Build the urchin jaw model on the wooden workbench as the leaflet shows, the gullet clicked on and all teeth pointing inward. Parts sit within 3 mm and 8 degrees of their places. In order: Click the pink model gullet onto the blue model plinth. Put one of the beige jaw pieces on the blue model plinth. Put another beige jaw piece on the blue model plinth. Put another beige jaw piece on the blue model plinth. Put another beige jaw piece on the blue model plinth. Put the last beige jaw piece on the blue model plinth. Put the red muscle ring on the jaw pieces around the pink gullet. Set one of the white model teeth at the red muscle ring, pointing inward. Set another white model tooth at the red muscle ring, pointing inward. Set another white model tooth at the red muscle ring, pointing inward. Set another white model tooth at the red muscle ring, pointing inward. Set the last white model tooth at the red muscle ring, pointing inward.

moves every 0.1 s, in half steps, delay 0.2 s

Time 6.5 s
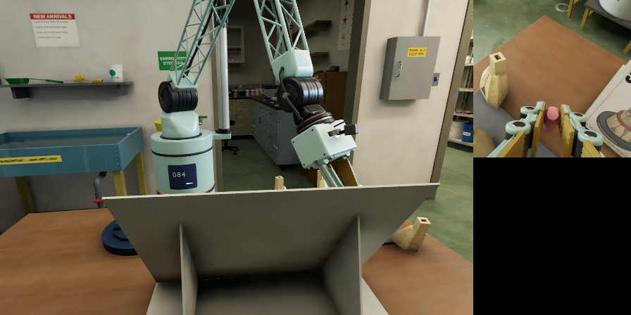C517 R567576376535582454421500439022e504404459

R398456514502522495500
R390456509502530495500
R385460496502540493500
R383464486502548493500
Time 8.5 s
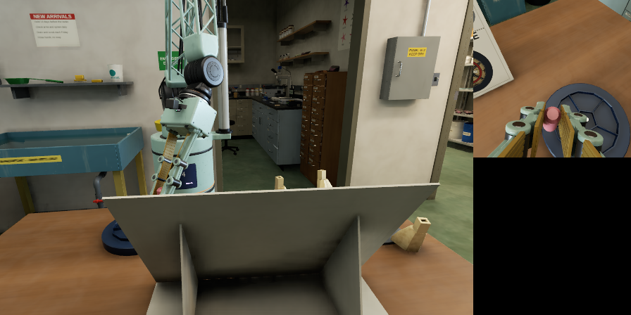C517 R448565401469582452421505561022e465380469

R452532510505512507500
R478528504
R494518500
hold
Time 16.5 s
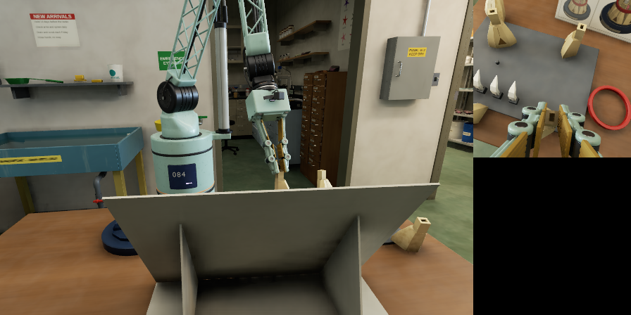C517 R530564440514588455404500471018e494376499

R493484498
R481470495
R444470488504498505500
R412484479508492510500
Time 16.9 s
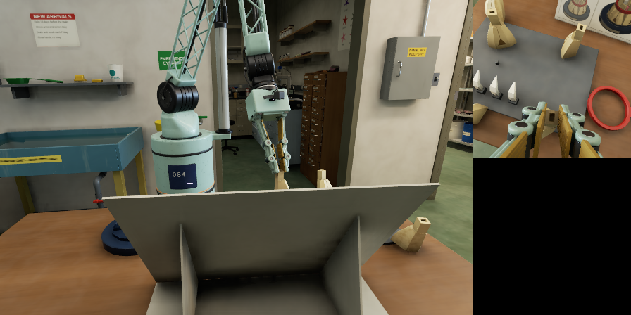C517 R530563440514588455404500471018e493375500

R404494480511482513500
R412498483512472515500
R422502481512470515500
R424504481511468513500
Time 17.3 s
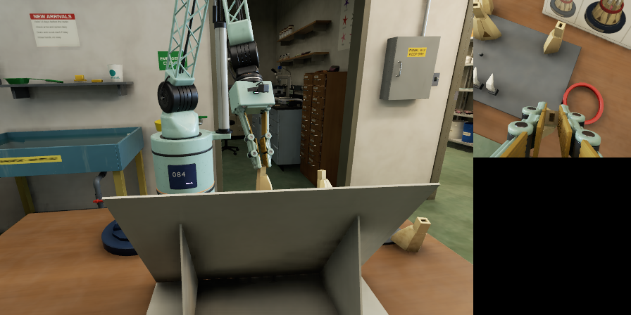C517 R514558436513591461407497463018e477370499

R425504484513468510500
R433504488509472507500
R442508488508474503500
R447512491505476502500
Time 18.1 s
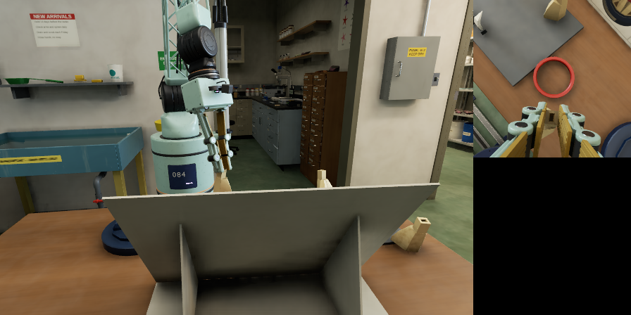C517 R485557430518597482434499425018e454368490

R430502487504468494500
R430500487503468492500
R430500485501466491500
R430500485498464490500
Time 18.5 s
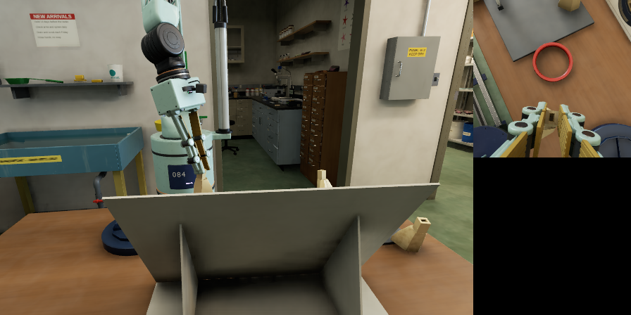C517 R470557426527596491455504411018e441369484

R427500484497466488500
R422500481494468485500
R418500478492470484500
R416504473490476487500
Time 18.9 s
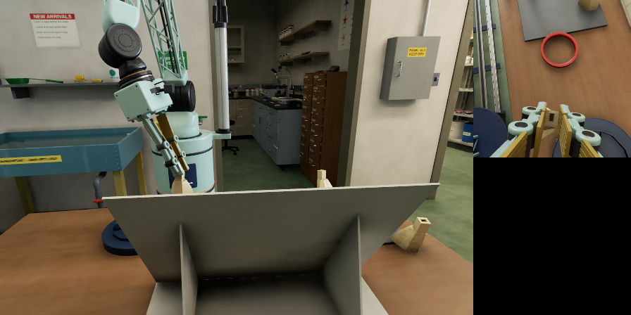C517 R454557423537593499481507402018e426373476

R422510464493488492500
R435516459497498497500
R461518461
R486516469
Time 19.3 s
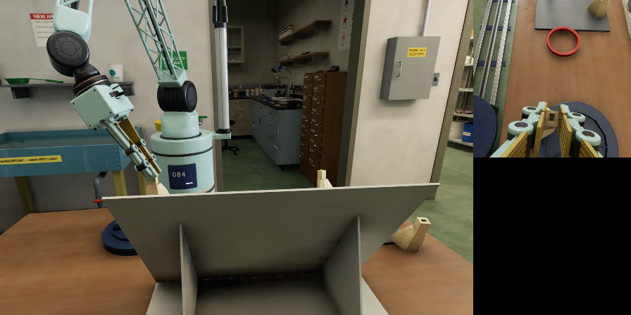C517 R436557417548588501499501400018e409378469

R500510485
hold
hold
R500498500498500501500
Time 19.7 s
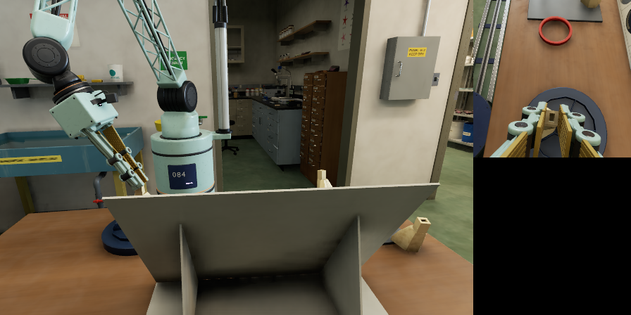C517 R430561411548588501499502400018e406382463

R499500498
hold
R502504499
R503514501
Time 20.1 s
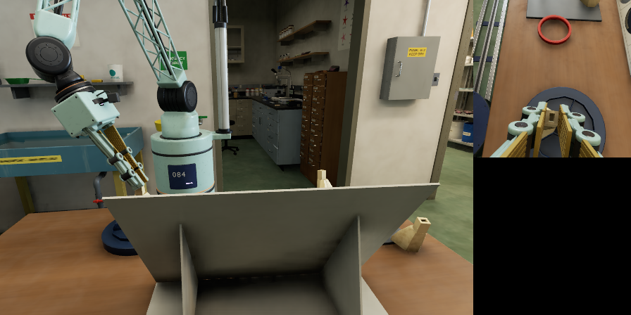C517 R430561411547588500499500400018e406382464

R503524501
R502526499500498500500
R502520499
R503510501
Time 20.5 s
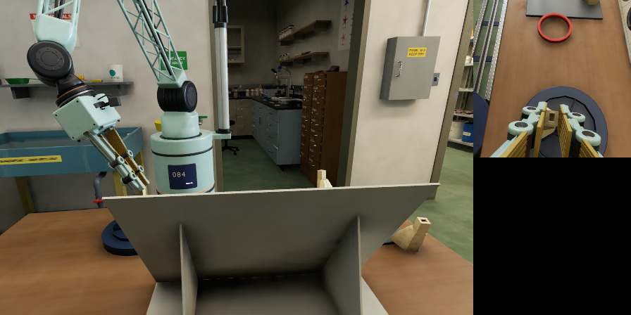C517 R431564411547588500499501400018e406384462

R501504502
hold
hold
R502504499501500502515
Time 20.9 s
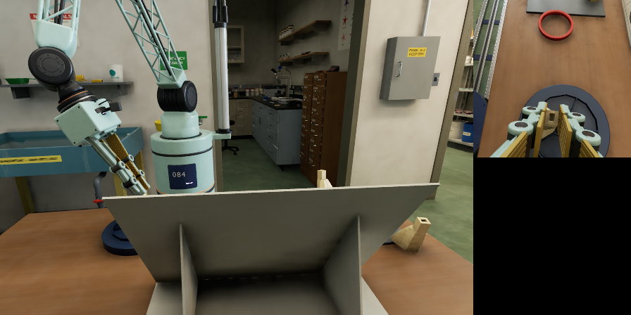C517 R431566411547588500500500400018e405385460

R502504499501500502512
hold
hold
R498494501
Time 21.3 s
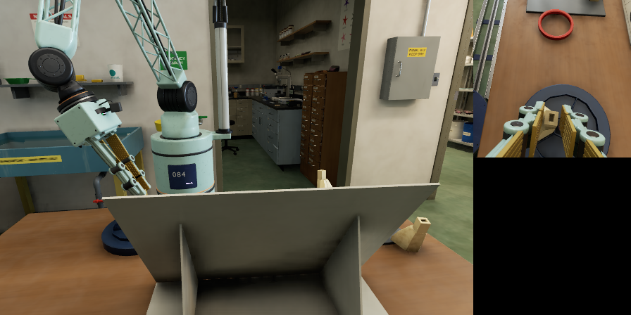C517 R431567411547588501500501400032e405385459

R489482500
R491468504
R523464515500496500500
R561470525498490501505
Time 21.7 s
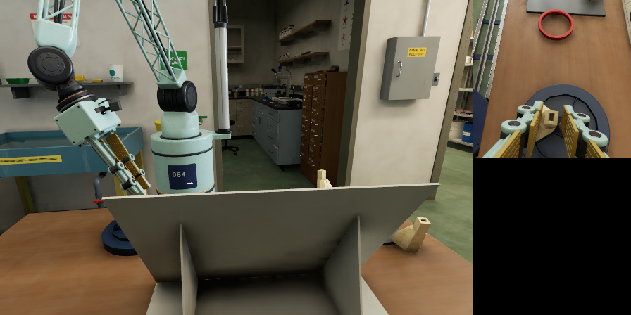C517 R430565410547588501500501400030e405384461

R595482534501486502500
R612494540501484504500
R619500539502486506500
R617498540501488504507
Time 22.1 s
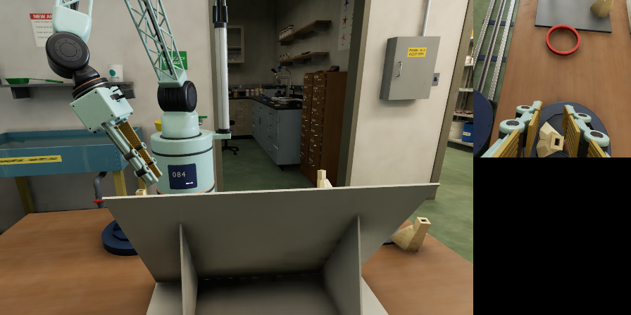C517 R442558416546589503506500400035e414379467

R612496538499488503500
R607498538497488503504
R607498538497488503500
R606498536496486501500
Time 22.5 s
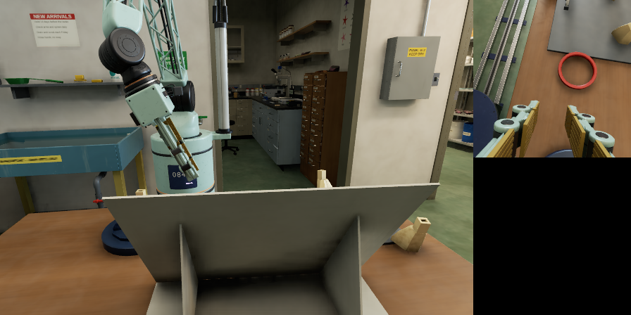C517 R467558424540591507516501401042e433375471

R606498536496486500500
R606498536496488500500
R606498536494488500500
R607496538493488498500
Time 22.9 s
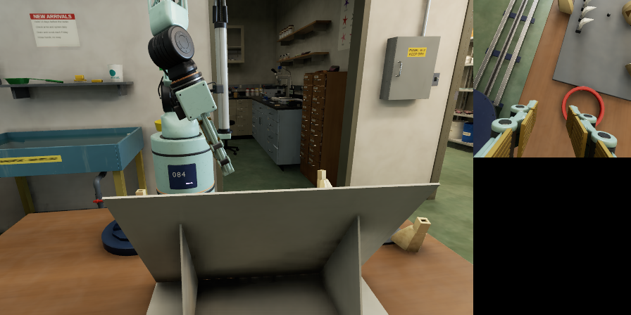C517 R491558432535593508526499403046e449373477

R609496537493488498500
R610498534492488497500
R613498537492488497500
R613496537491490495500
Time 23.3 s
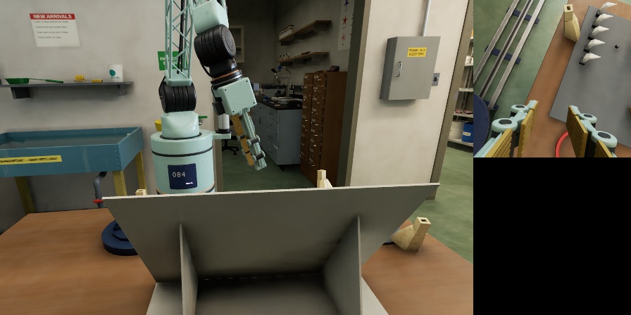C517 R514558440531595506535495406046e465373484

R618496538491490495500
R618496538491488495500
R615496536493486492500
R599498534494486491500
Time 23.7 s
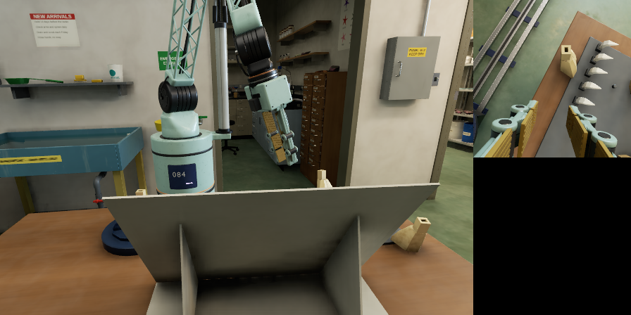C517 R540558449530595502542489410046e479373491

R579502525497490493500
R553508514500494494500
R528514506502496495500
hold
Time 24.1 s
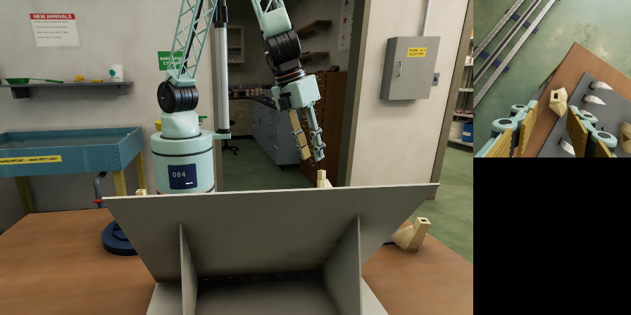C517 R561558456531595500550483415046e491376496

hold
hold
hold
hold
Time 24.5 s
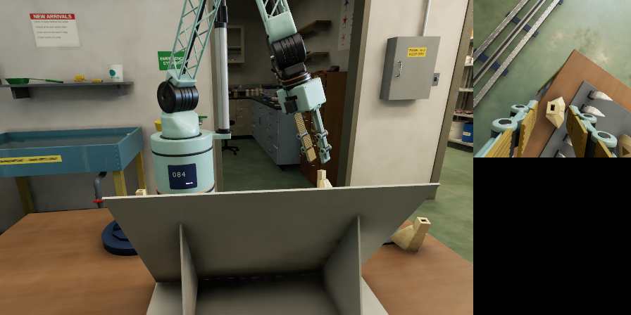C517 R565560457533594501552483416046e494377495

R506514500
R511530500
R515542500
R513540501
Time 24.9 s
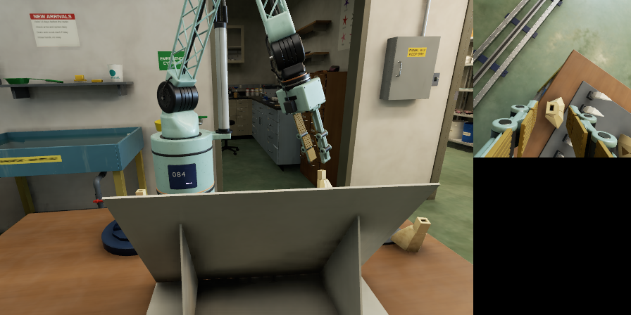C517 R565561457533594501552483416046e495378494

R513532499
R508522499
hold
R501502502
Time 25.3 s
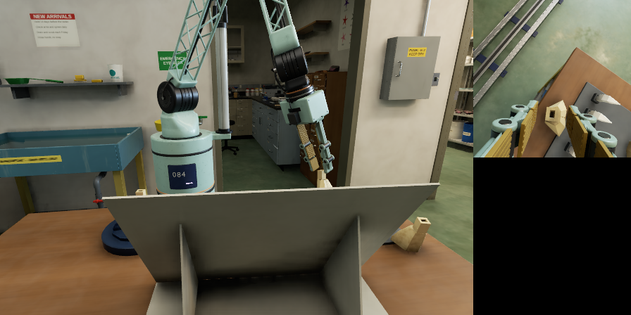C517 R568570457533594502552483416046e502383490

hold
R502500499500500500462
hold
R500500500
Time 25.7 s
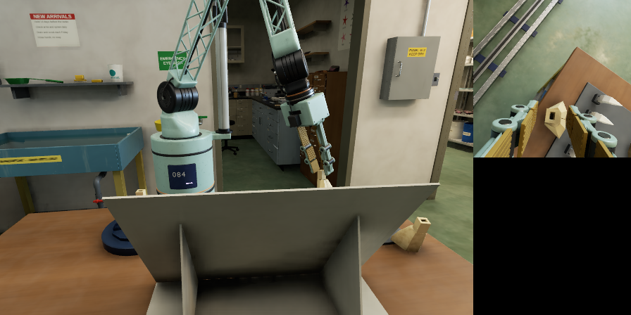C517 R569571457533594501552483416046e503384489

hold
hold
hold
hold
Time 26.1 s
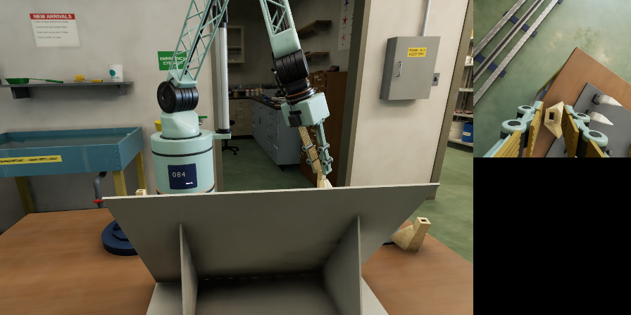C517 R569571457533594502552483416023e503384489

hold
R500498500
R500488500
R500476500
R498474501
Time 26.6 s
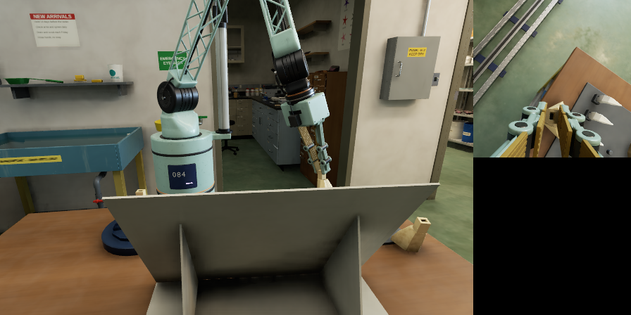C517 R569571457533594502551483416018e503384489

R500478500
R500488500
hold
hold
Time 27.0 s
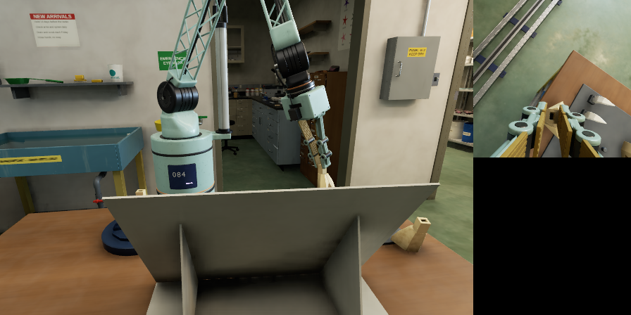C517 R569565457533594501551483416018e499381492

hold
R495482498
R483466494500504500500
R447462484502512499500
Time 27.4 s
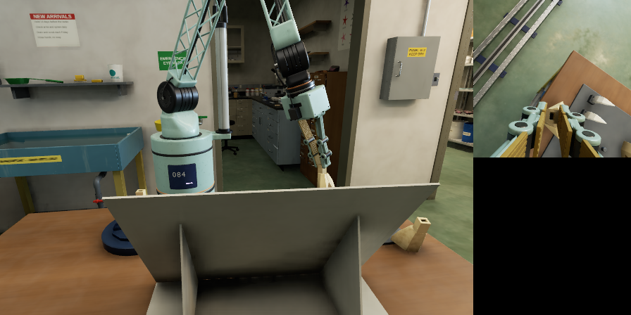C517 R568565457533594502552483416018e499381492

R414472472502522499500
R393476462503532501500
R385480464504540505500
R380484463504548505500
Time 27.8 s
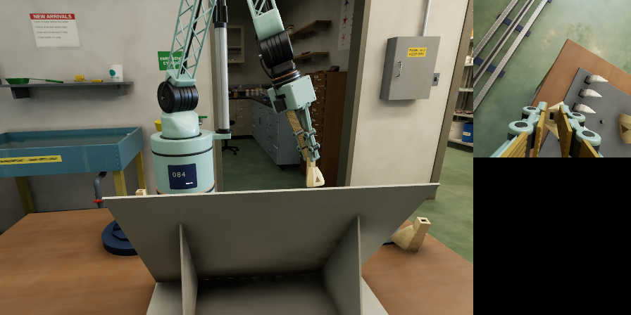C517 R555557452535594498540483410018e488375495

R378484464504554505500
R378484464504558505500
R379486466504558505500
R380488463501560504500
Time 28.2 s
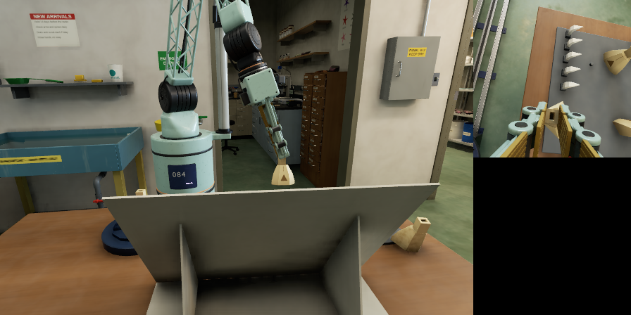C517 R529552444533594490504488401018e471369497

R380488463500562504500
R381488465499560503500
R384490466499558503500
R393492469499554503500
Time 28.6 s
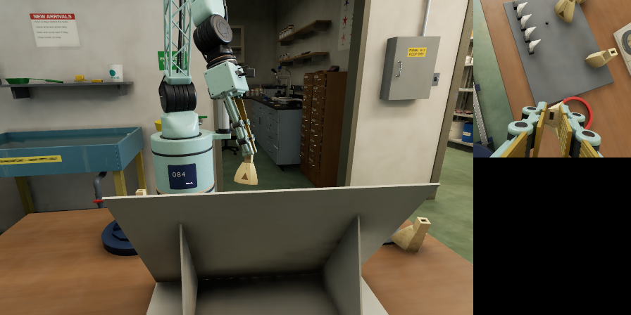C517 R503547435528594478460490409018e457364502

R405494473499550503500
R410496473496548501500
R413496474496546501500
R413492474496546500500
